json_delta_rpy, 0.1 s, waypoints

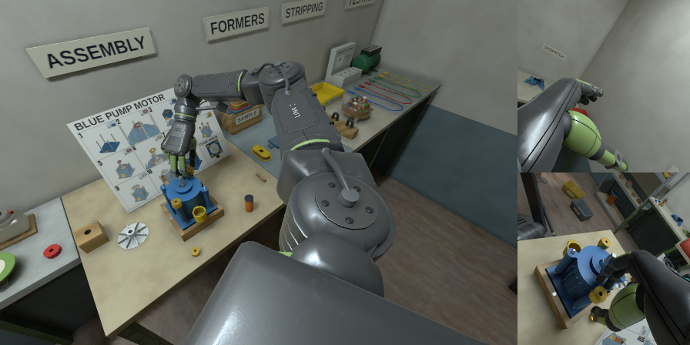R 446 -416 961, -1 8 -100, -16 98 8, 34, tips 13 22 124, 25 72 125, 6 71 125, -10 41 60, -22 41 53. L 434 335 1411, 95 -26 -16, -30 -91 -29, 96, tips 15 12 123, 21 -106 124, 4 -106 125, -13 -107 122, -28 -104 102. Base. Head -65 45. Camera 57 -74 1427, 30 -64 -71, -91 -43 0

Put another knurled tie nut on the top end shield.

{"right": {"position": {"x": -1.3, "y": -0.4, "z": 1.8}, "rotation": {"roll": 0.1, "pitch": -0.2, "yaw": 0.3}, "grip": 0.35, "thumb": {"thumb_x": 2.0, "thumb_y": 1.0, "thumb_z": 0.0}, "index": {"index_x": -1.3, "index_y": -0.6, "index_z": 0.0}, "middle": {"middle_x": 1.0, "middle_y": -1.0, "middle_z": 0.0}, "ring": {"ring_x": 0.0, "ring_y": -0.8, "ring_z": 4.5}, "little": {"little_x": 0.0, "little_y": -1.0, "little_z": 3.0}}, "left": {"position": {"x": -0.3, "y": -0.1, "z": 0.1}, "rotation": {"roll": 0.0, "pitch": -0.1, "yaw": 0.0}}, "base": {"forward": 0.0, "left": 0.5, "turn_left": 0.0}, "head": {"pan": 0.5, "tilt": 0.0}}
